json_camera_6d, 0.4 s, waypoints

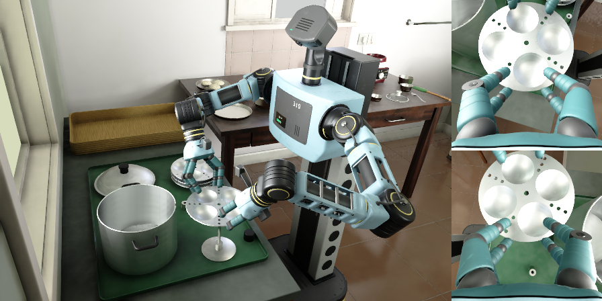R -55 102 1045, 24 97 -2, -88 20 -43, 50, tips 19 -33 131, 19 33 131, -19 33 131, -19 -33 131. L 30 167 934, -37 48 79, 80 -27 54, 50, tips 19 33 131, 19 -33 131, -19 -33 130, -19 33 131. Base. Camera 767, 4 -87 -49
{"right": {"position": [-0.055, 0.102, 1.045], "rotation": [0.417, -0.125, -0.900, -0.877, 0.205, -0.435], "gripper": 0.050, "thumb": [0.019, -0.033, 0.131], "index": [0.019, 0.033, 0.131], "middle": [-0.019, 0.033, 0.131], "ring": [-0.019, -0.033, 0.131]}, "left": {"position": [0.030, 0.167, 0.934], "rotation": [-0.472, -0.836, 0.281, 0.798, -0.270, 0.538], "gripper": 0.050, "thumb": [0.019, 0.033, 0.131], "index": [0.019, -0.033, 0.131], "middle": [-0.019, -0.033, 0.130], "ring": [-0.019, 0.033, 0.131]}, "base": [0.000, 0.000, 0.000]}

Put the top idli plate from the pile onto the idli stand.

{"right": {"position": [-0.050, 0.123, 1.036], "rotation": [0.424, -0.136, -0.895, -0.872, 0.205, -0.444], "gripper": 0.050, "thumb": [0.019, -0.033, 0.131], "index": [0.019, 0.034, 0.131], "middle": [-0.019, 0.031, 0.131], "ring": [-0.019, -0.031, 0.131]}, "left": {"position": [0.033, 0.187, 0.929], "rotation": [-0.472, -0.836, 0.281, 0.798, -0.270, 0.539], "gripper": 0.050, "thumb": [0.019, 0.033, 0.130], "index": [0.019, -0.034, 0.131], "middle": [-0.019, -0.031, 0.130], "ring": [-0.019, 0.033, 0.131]}, "base": [0.000, 0.000, 0.000]}
